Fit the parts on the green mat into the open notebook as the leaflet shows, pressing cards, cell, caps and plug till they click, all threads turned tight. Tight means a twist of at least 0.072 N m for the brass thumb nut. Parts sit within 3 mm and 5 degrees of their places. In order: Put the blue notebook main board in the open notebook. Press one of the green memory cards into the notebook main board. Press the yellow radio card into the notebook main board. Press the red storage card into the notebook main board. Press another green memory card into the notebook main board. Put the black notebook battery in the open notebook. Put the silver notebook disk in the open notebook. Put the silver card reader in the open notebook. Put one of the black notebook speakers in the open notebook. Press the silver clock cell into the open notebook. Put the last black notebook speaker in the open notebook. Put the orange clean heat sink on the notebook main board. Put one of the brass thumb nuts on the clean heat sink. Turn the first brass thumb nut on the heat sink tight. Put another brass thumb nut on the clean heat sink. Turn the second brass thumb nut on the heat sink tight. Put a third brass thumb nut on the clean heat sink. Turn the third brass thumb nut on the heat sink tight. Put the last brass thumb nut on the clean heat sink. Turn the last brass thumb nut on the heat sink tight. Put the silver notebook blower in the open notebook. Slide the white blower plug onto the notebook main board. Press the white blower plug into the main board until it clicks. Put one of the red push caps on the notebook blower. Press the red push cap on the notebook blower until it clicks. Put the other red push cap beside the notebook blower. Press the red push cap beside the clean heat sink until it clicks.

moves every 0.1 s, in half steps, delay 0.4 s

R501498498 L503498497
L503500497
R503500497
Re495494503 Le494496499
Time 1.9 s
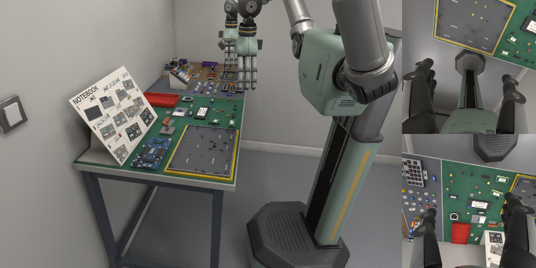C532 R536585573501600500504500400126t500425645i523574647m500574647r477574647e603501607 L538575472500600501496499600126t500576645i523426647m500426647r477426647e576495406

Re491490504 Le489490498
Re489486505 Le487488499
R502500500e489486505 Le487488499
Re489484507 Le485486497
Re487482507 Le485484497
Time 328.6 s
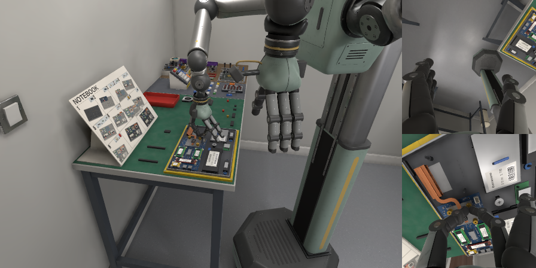C532 R500642484500600500597500476000t500492644i523593637m500506646r477594637e506524543 L538566368500600501483499598126t500576645i523426647m500426647r477426647e600484333

R502500502500390500500r500499501e500506502
R502498502500390500500i500499500e500502500
R502498502500392500500i500501499e500500498
R502500502500392500500i500501499e500500496
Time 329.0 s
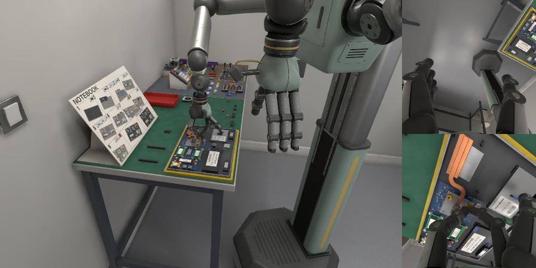C532 R500642484500600500583500555000t500492644i523592637m500506646r477592637e506523542 L538566368500600501483499598126t500576645i523426647m500426647r477426647e600484333

R502500502500390500500i500499500e500502498
R500500502500398500500i500499501
R500512504500438500500
R500520502498486500500
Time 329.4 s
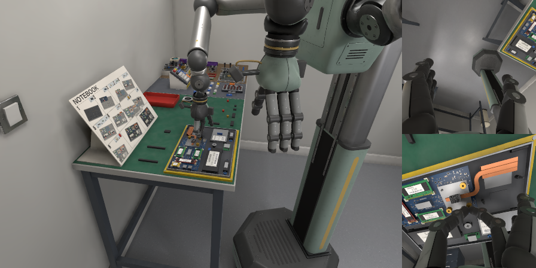C532 R501642484501600500514500599000t500492644i523592637m500506646r477591638e506523542 L538566368500600501483499598126t500576645i523426647m500426647r477426647e600484333

R504518502498544500500
R504516502500590500500
R504516502500608498500i500501499
R502516502500612498500
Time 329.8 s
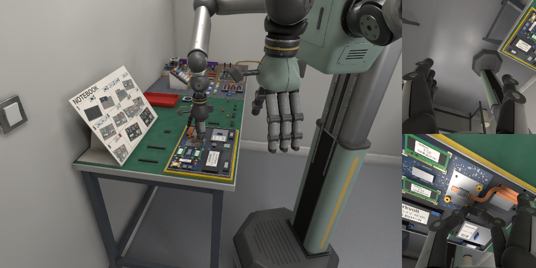C532 R500643484501600500468500595000t500492644i523591638m500506644r477591638e505522541 L538566368500600501483499598126t500576645i523426647m500426647r477426647e600484333

R502516502500614500500
R502516502500612500500i500499500
R502516502500614500500
R502516502500612500500
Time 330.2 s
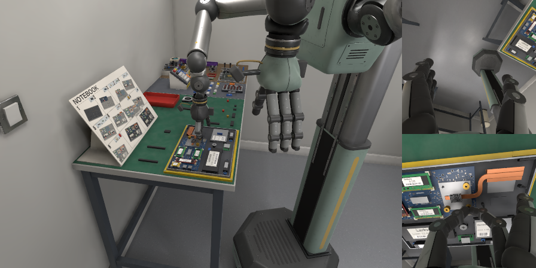C532 R500643484501600500540500592000t500492644i523591638m500506644r477591638e507529545 L538566368500600501483499598126t500576645i523426647m500426647r477426647e600484333

R502516502500612500500e507524505
R500516502500612500500e506520503
R500516504500612500500e509528505
R500516504500612500500e511534507
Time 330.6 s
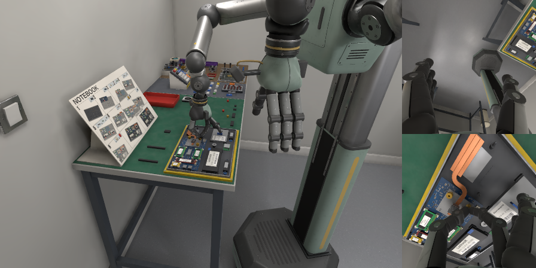C532 R500643484500600500595500532000t500492644i523590638m500506644r477591638e509536548 L538566368500600501483499598126t500576645i523426647m500426647r477426647e600484333

R500516504500614500500e511534505
R500516504500614500500
R501516506500612500500
R501516506502612500500e506518499
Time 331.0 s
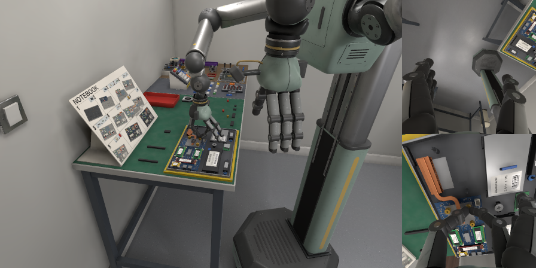C532 R501643483500600500587499452000t500492644i523590638m500506644r477591638e510540549 L538566368500600501483499598126t500576645i523426647m500426647r477426647e600484333

R501516506502612500500e501508494
R501516506502612500500e499502494
R503516506500612500500e502506498
R503516508500612500500e504512500
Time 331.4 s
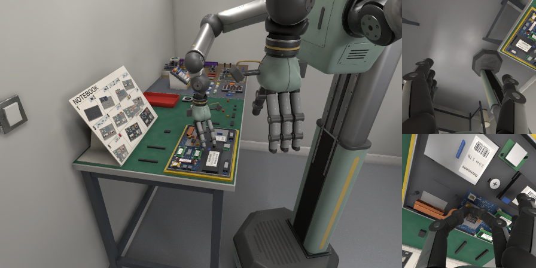C532 R500643483500600500522499402000t500492644i523590638m500506644r477591638e512544550 L538566368500600501483499598126t500576645i523426647m500426647r477426647e600484333

R503516508500614500500e502508498
R503516508500606500500e504512498
R505516508502564498500
R505516508502524498500
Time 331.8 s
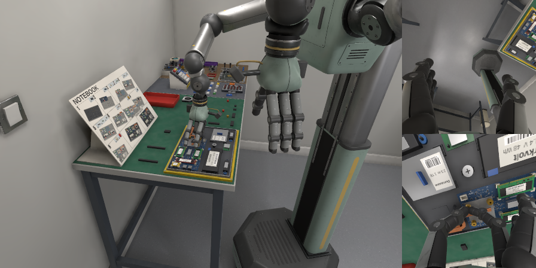C532 R500643483500600500443500418000t500492644i523590638m500506644r477591638e512544550 L538566368500600501483499598126t500576645i523426647m500426647r477426647e600484333

hold
R505516508500502500500
hold
R505514508
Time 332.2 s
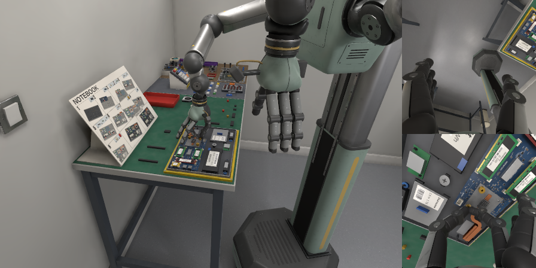C532 R500643483500600500410500456000t500492644i523590638m500506644r477591638e512544550 L538566368500600501483499598126t500576645i523426647m500426647r477426647e600484333

R505504508t500501500i500503498m500499501r500503498
R505492506500494498500t500498501i500507495m500502502r500508494e492480497
R505492506500454500500t500497501i500509494m500504502r500511491e487466493
R502494504500412500500t500497500i500508494e487464487
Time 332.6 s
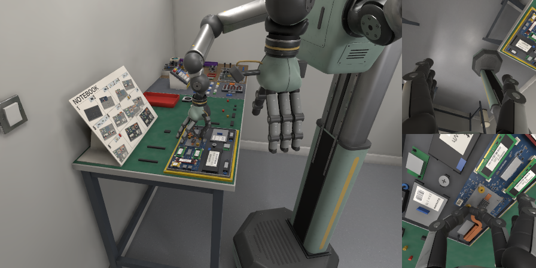C532 R500643483500600500410500456000t500492644i523590638m500506644r477591638e512545551 L538566368500600501483499598126t500576645i523426647m500426647r477426647e600484333

R502496502500396500500i500506495
R502498500500390500500t500502500i500504497m500499500
R502498502500390500500t500505500m500495500
R500498500498392500500e491470489
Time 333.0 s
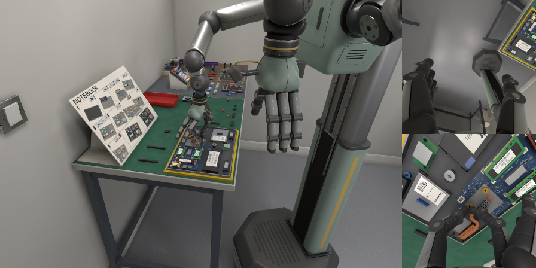C532 R500642484501600500430501428002t500489645i523599632m500509646r477600631e510539550 L537566368500600501483499598126t500576645i523426647m500426647r477426647e600484333

R502500502500390500500t500501500m500499500
R502500502500390500500t500504499i500498502m500494498r500497502
R502498502500390500500i500496503r500496504
R500498502498392500500i500495504r500496504e492470483
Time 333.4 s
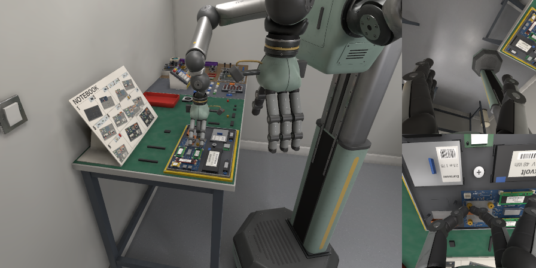C532 R500642484500600500506500400000t500492645i523603629m500507647r477602629e508533548 L538566368500600501483499598126t500576645i523426647m500426647r477426647e600484333

R502500502500390500500i500496503r500495504
R502498502500390500500t500504498i500494505r500495504
R502498502500390500500i500494505
R500498502498390500500r500495503e500494496
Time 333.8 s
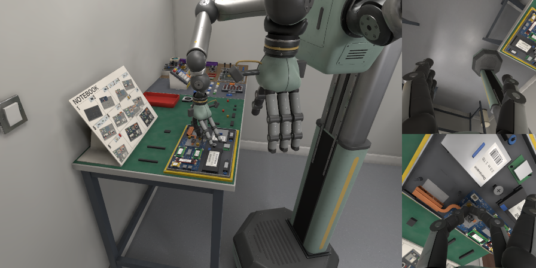C532 R500642484500600500578500438000t500492645i523599632m500506647r477600632e506527545 L538566368500600501483499598126t500576645i523426647m500426647r477426647e600484333

R500500502498390500500i500499501r500496502
R500500504500390500500t500503499i500501499r500497502e500502500
R502500502500390502500i500502498r500499501e500508500
R502498502500390502500i500502498e500502500
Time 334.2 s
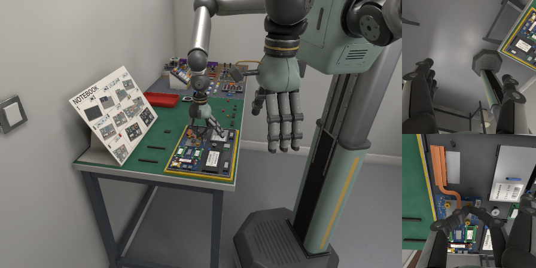C532 R500642483500600500599500517000t500493645i523593637m500506647r477595636e506523542 L538566368500600501483499598126t500576645i523426647m500426647r477426647e600484333

R502498504500392500500e500502498
R502500504500390500500t500503498
R502500502500390500500e500502498
R500500500500396500500m500495497
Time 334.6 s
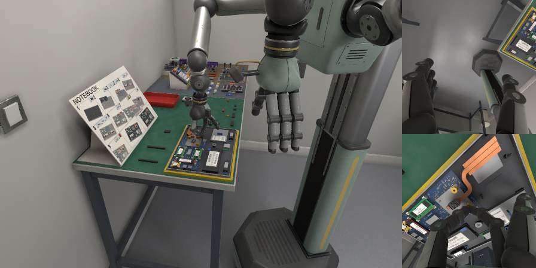C532 R500642484500600500554500584000t500492645i523591638m500506647r477592638e506523542 L538566368500600501483499598126t500576645i523426647m500426647r477426647e600484333

R502512502500436500500t500502499m500496498
R502520502498486500500e505532508
R502520502498544500500e508550521
R502518502500590500500e510552521
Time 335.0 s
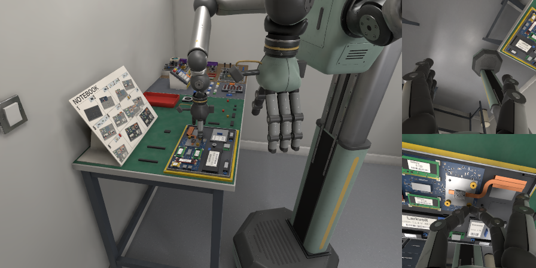C532 R500642484501600500475500597000t500492645i523591638m500506647r477591638e505522541 L538566368500600501483499598126t500576645i523426647m500426647r477426647e600484333

R504518502500608498500t500503499m500496500e510548517
R502518502500612498500e509540513
R502518502500614500500e509538511
R502518502500614500500e509536509
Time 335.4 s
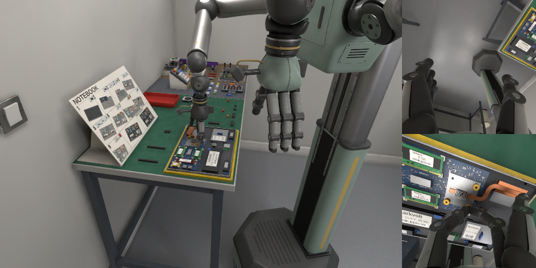C532 R500643484500600500499500600000t500492645i523591638m500506645r477591638e507529544 L538566368500600501483499598126t500576645i523426647m500426647r477426647e600484333

R502516502500614500500t500504499m500495500e509532509
R502516502500614500500e509530505
R502518502500612500500e509528505
R502518504500612500500e511532507
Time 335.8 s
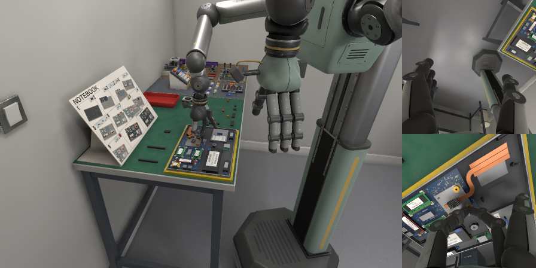C532 R500643484500600500573500568000t500492644i523591638m500506644r477591638e508535547 L538566368500600501483499598126t500576645i523426647m500426647r477426647e600484333

R502518504500612500500e511534507
R500518504500612500500e511532505
R500518504500612500500
R500518504500614500500e510528503
